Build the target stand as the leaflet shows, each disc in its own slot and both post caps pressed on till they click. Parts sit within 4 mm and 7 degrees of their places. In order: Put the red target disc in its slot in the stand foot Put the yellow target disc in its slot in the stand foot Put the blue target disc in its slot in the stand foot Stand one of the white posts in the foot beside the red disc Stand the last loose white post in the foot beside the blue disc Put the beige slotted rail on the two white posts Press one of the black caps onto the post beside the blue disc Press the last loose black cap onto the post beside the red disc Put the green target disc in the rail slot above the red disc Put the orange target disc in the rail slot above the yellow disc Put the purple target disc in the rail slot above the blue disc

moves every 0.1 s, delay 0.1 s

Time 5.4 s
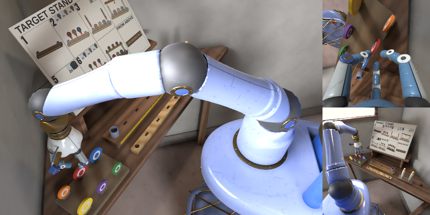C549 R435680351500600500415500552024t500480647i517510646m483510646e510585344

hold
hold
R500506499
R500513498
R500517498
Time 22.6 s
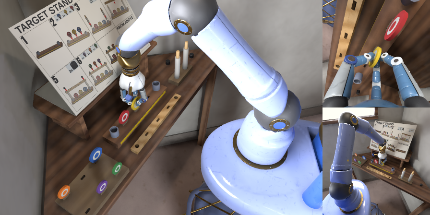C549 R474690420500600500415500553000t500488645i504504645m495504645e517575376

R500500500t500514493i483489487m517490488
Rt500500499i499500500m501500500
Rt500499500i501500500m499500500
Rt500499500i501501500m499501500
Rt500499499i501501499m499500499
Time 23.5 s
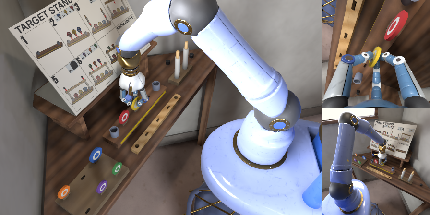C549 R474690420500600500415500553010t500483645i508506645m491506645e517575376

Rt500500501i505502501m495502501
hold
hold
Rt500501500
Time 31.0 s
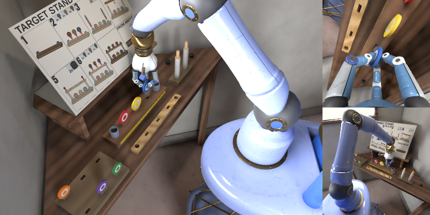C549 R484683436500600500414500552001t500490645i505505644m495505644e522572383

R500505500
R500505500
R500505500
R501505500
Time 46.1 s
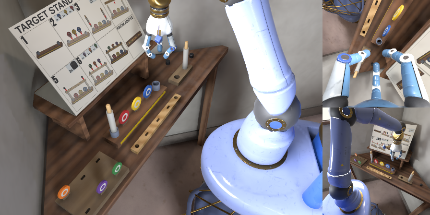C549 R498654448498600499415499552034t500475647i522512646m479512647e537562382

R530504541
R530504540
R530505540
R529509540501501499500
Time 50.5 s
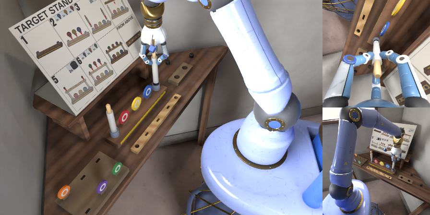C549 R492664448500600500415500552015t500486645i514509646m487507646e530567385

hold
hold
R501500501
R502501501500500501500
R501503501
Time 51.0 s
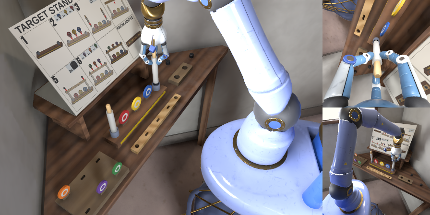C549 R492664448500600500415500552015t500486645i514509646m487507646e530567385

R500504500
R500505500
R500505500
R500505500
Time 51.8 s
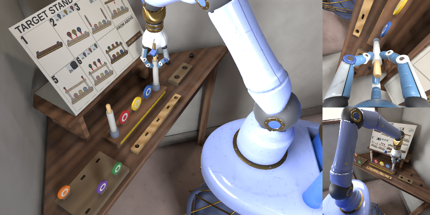C549 R493668448499600500415499552015t500486645i514509646m487507646e529568386

R500504500
R501504500
R500505500
R500505500
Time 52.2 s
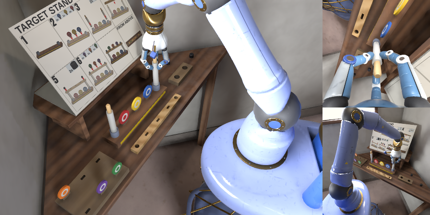C549 R493670448499600500415499552015t500486645i514509646m487507646e528569386

R500505500i468477471m533482472
R500505500
R500504500
hold
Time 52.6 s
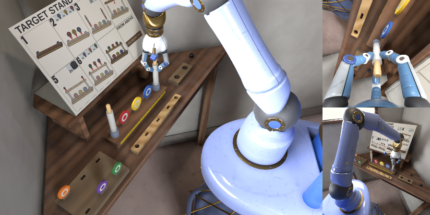C549 R493673448499600500415499552015t500486645i515509646m487508645e527570387

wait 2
R500500500t500514493i481487489m518490489
Rt500501500i499500500m501500500
Rt500499500i501500500m499500500
Rt500499500i501501500m499501500
Rt500498499i501500499m499501499
Rt500498499i502501499m498501499
Rt500490500i508504500m492505500
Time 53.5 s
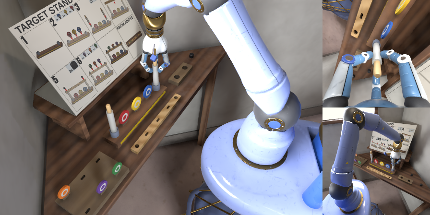C549 R493673448499600500415499552021t500482646i517510646m485509646e527570387

Rt500485501i513507501m487508501
Rt500485501m487508501
hold
Rm495502500
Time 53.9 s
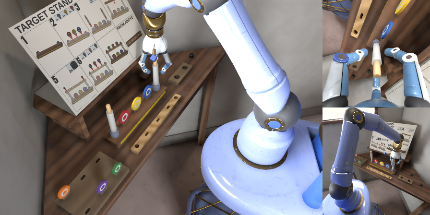C549 R493674448499600500415499552048t500468647i528516647m473516646e527570387

hold
Rm499500500
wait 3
R500493500
R500480500
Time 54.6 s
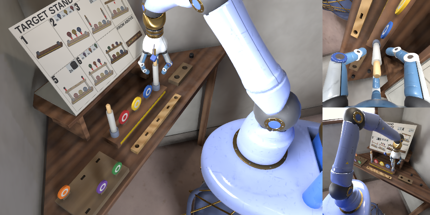C549 R493673448499600500415499552053t500465647i530517647m470517646e527570387

R500466499
R500455497
R500461485
R500482466
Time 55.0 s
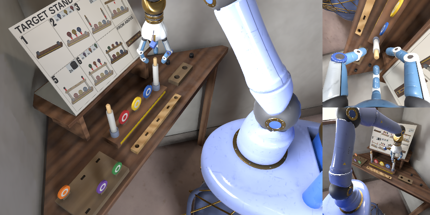C549 R493660448499600500415499552053t500465647i530517647m470517646e532565384

R500502453
R500515451
R500524454499500499500
R500531457499500498500
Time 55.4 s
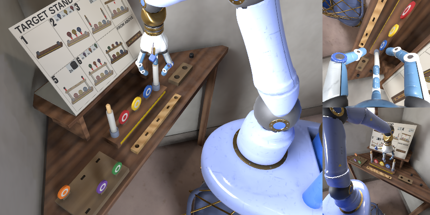C549 R493660427499600500415499552053t500465647i530517647m470517646e541559374

R500537464
R500543471
R500548479e475512497
R500551487
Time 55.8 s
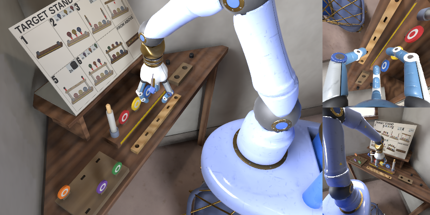C549 R493678412500600500415500552053t500465647i530517647m470517646e538560370

R500545492
R501536497
R501523500
hold
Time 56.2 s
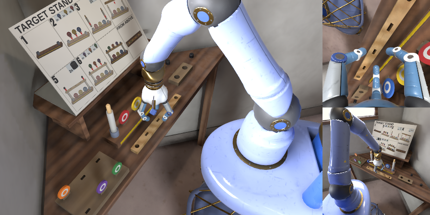C549 R493696409501600499415501552053t500465647i530517647m470517646e526568373

R500501500
hold
hold
R500506501
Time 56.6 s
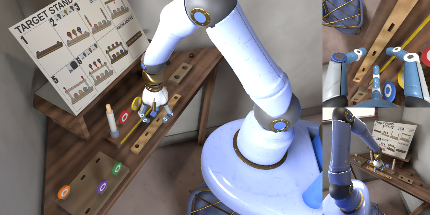C549 R493697409500600499415500552053t500465647i530517647m470517646e524569374

R500513501t500503500i497498500m502499500
R500515502t500505500i495497500m504498500
R500513502501501500500
R500508501t500505500i495497500m504498500
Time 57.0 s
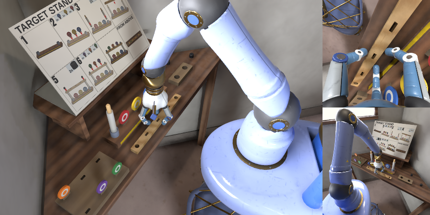C549 R493703410500600499415501553047t500469647i527515647m472516646e522571376

Rt500505500i495497500m504498500
Rt500505500i495498500m504498500
Rt500499500i499500500m504498500
Rm504497500
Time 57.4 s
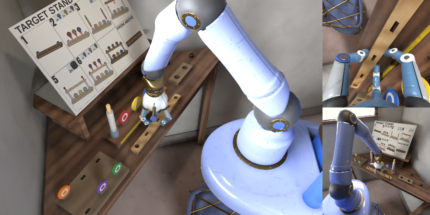C549 R493704410500600500415500553039t500472647i523514647m476514647e520572376

Rm504497500
Rm504497500
Rm504497500
Rt500501500m505497500
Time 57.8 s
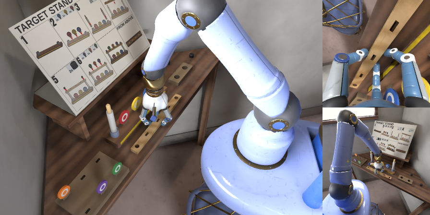C549 R493704410500600500415500553038t500470647i524514647m480512647e520572376

Rm505496500
Rt500505499i495497498m504497498
Rt500509497i490494496m508494495
Rt500512496i487492494m511492493
Ri491494496
R500498500t500512496m507491496
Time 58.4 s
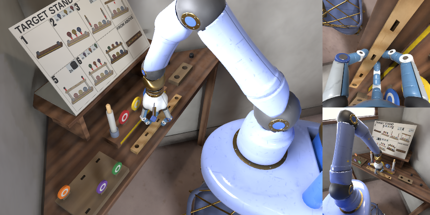C549 R493704410500600500415500553029t500472647i517511645m486511645e520572376

R500488500i499495499m503492498
R500476500t500511496i500494499m501491498
R499463500
R497454501
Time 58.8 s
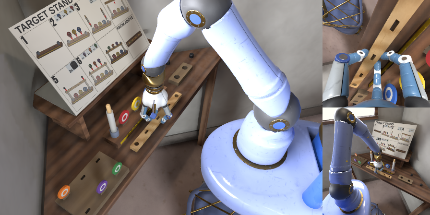C549 R493699410500600500415500553025t500472647i514511644m489510644e524569374

R496451502t500512496i500493500m500490498
R495451503
R491451505
R487452508i501493499m500490498
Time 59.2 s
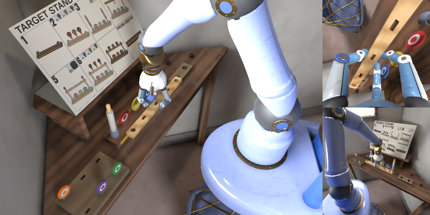C549 R492678411500600500415500553025t500471647i514510644m488510644e536561369

R480457512499500498500
R472462515498499497500
R466468518498499497500t500513495i503493499m499491498
R467476519498500498500
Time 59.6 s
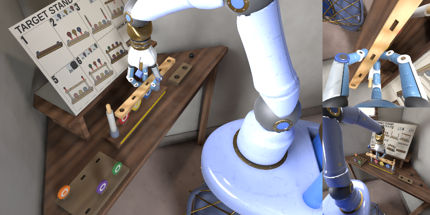C549 R485660414501600499415501553025t500471647i514510645m488509645e538560369

R477495514499500499500
R488512507
R495511502500500500500
hold
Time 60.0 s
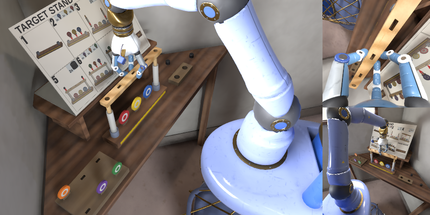C549 R474654421505600497415505552026t500470647i515509644m488509644e529566372

hold
R500500500
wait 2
R500500501
R500500502500499501500
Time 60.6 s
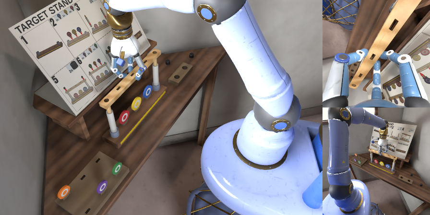C549 R473656421504600497415505552026t500470647i515509644m488509644e528566372

R500502502499499502500
R500504501
R500505500t500512496i494496497m506494496
R500505500
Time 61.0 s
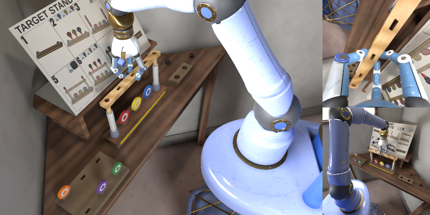C549 R472657421503600496414504551026t500470647i515509644m488509644e528566373

R501505500
R500505500
R500505500
R500505500
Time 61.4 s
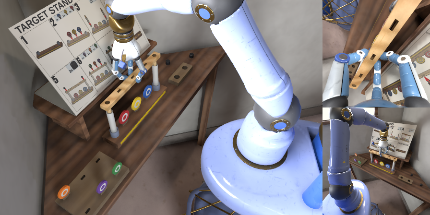C549 R472660421503600496414504552024t500471647i513510644m489510644e527567373

R500505500
R500505500
R500505500
R500505500e495502497
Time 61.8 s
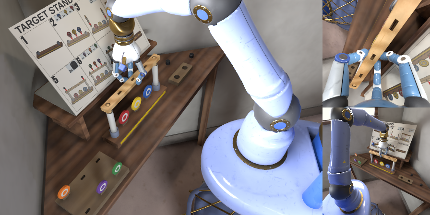C549 R472662421503600496414504552024t500471647i513510644m489510644e526567374

R500505500e495502497
R500505499e498502499
R501505500e499502500
R501505500e498501501
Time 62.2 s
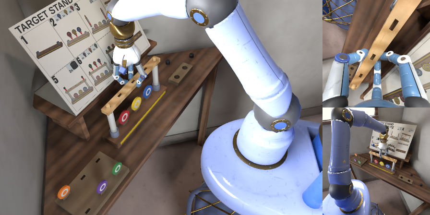C549 R473665421503600496414504551024t500471647i513510644m489510644e525568373

R500504500
hold
hold
Rt500509497i498496498m504495498
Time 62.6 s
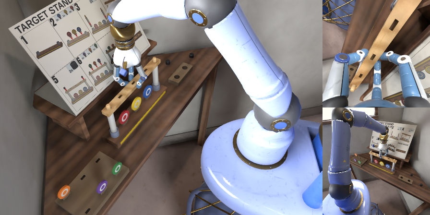C549 R473666421503600496414504551024t500471647i512510644m489510644e524569373

Rt500503499i499499499m501498499
Rt500499500i501500500m499500500
Rt500499500i501500500m498500500
Rt500498500i502501500m498501500
Rt500498500i503501500m497501500
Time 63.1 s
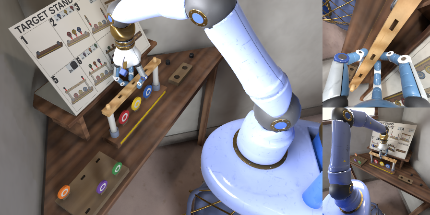C549 R473666421503600496414504551027t500469647i513511644m489511644e524569373

Rt500495500i508504501m492504501
Rt500493499i513506502m485506502
Rt500495499i513505502m485505502
Rt500499500i510503502
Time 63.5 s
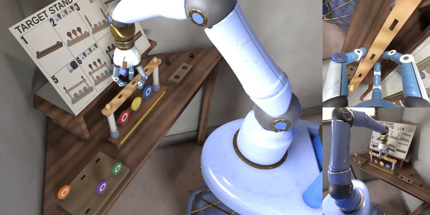C549 R473666421503600496414504551039t500464647i520514644m482514645e524569373

Rt500503500m494502501
Ri503501501
R500498500
R501488501
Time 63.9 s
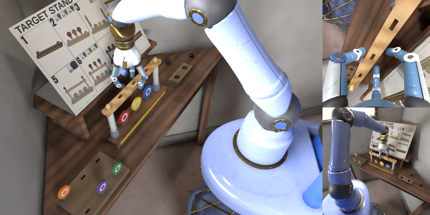C549 R473666421503600496414504551053t500464647i529517646m471517646e524569373

R505479503500501500500m499500500
R520482512500503500500
R535491522500505500500
R542496527500504500500
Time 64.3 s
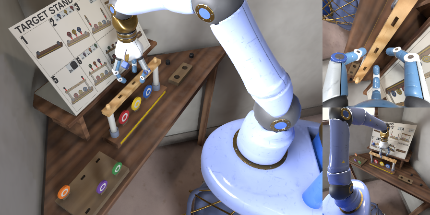C549 R475660422502600496415504552053t500465646i530517647m470518646e528566373

R543500527500503499500t500502500i498498500m502499500
R542503528500504499500t500508500i493496500m507496500
R541505530501504500500t500501500i498499500m502499500
R538508532501505500500t500505499i494496498m506496498
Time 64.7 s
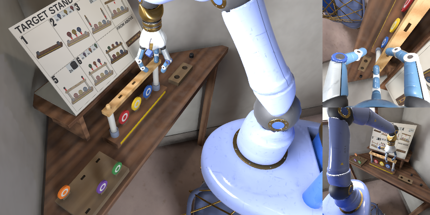C549 R495660436502600496419504558049t500467646i528516647m472517646e535562378

R534511534501508499500t500503500i497498500m502498500
R528516537501512499500i496498500m503498500
R523521539501515500500t500504501m502499501
R519523540501516500500t500504500i497499500m503498500
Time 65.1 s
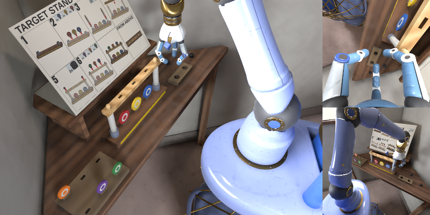C549 R510665452502600497427504568039t500472646i523513646m476514646e535565387

R518523541502515500500t500503499i496497499m504498499
R518523542502513501500t500502500i499499500m501500500e489525532
R518522542502512501500t500502499i498499499m502499499
R517521542502511500500t500506499i494497498m506497498
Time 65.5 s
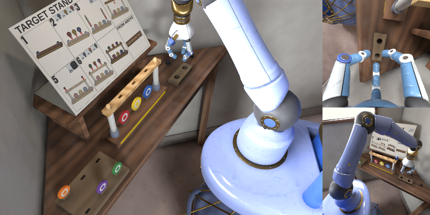C549 R518675470501600497444503583031t500476646i520511646m479512646e529575401

R518522542501510500500t500500501i501501501m500500501
R518522543501509500500t500498501i502501501
R517522542502509501500
R517524541502510501500
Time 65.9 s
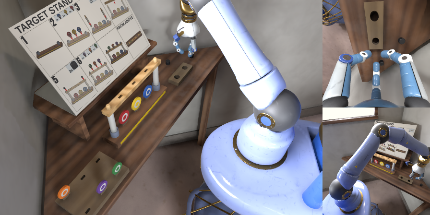C549 R526685489501600497458503591029t500478647i519511646m480511646e529589417

R515524538502511501500
R510522527502511500500
R505518514502508500500
R502510506502504501500
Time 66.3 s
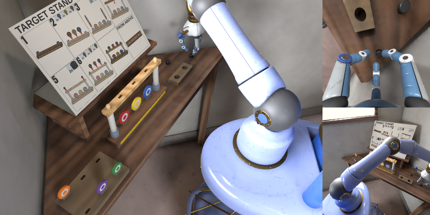C549 R533695505500600498473502596032t500476647i521512646m479512647e533603430

R500503502
hold
hold
R499505501
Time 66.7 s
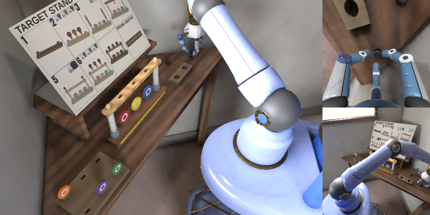C549 R533698507500600500477500597032t500476647i521512646m479512647e534605432

R498510502t500503500i498499500m503498500
R498512502t500505500i496498500m505497500
R498511501t500505500
R498506501t500505500i496498500m505497500
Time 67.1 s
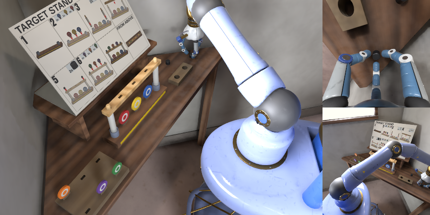C549 R533702507500600500477500597028t500478647i519511646m481511647e534608433

R499502500t500505500i496498500m505497500
Rt500505500i496498500m505497500
Rt500505500i496497500m505497500
Rt500506497i493496496m508495495
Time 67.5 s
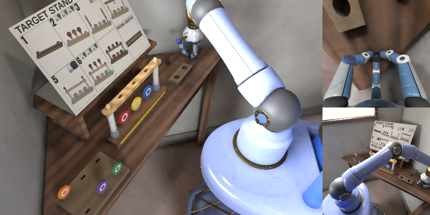C549 R532704507499600500477500597018t500483647i515509647m486508647e534609433

Rt500517490i479488486m522487484
Rt500527482i468481473m533481471
Rt500529480i466480471m534480469
R500498500t500528481i467481472m534480470
